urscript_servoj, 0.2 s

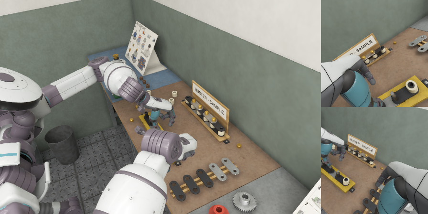R joints 148 83 -93 120 -82 65 -150, 635 -334 1024, -6 25 -97, 97 26 0, 54, tips 22 7 153, 21 108 155, 9 54 93. L joints 128 26 -79 115 59 -98 84, 699 -63 961, 0 0 -100, -100 -1 0, 24, tips 21 -27 153, 22 -89 155, 9 -54 92. Torso joints 276. Base. Camera 391 -887 1693, 28 76 -58, 91 -41 -10
servoj([2.5833, 1.4430, -1.6277, 2.1014, -1.4274, 1.1280, -2.6255]) # right
rq_move(140) # right
set_thumb([0.022, 0.007, 0.153]) # right
set_index([0.021, 0.108, 0.155]) # right
set_middle([0.009, 0.054, 0.093]) # right
servoj([2.2378, 0.4572, -1.3831, 2.0070, 1.0332, -1.7084, 1.4691]) # left
rq_move(204) # left
set_thumb([0.021, -0.027, 0.153]) # left
set_index([0.022, -0.089, 0.155]) # left
set_middle([0.009, -0.054, 0.092]) # left
set_torso([0.276])
set_base([0.000, 0.000, 0.0000])

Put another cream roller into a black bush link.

servoj([2.5826, 1.4426, -1.6284, 2.1019, -1.4288, 1.1285, -2.6249]) # right
set_middle([0.009, 0.055, 0.093]) # right
servoj([2.2312, 0.5727, -1.3789, 2.0523, 1.0454, -1.6723, 1.4118]) # left
rq_move(203) # left
set_middle([0.009, -0.054, 0.093]) # left
set_torso([0.277])
set_base([0.000, 0.000, -0.0001])
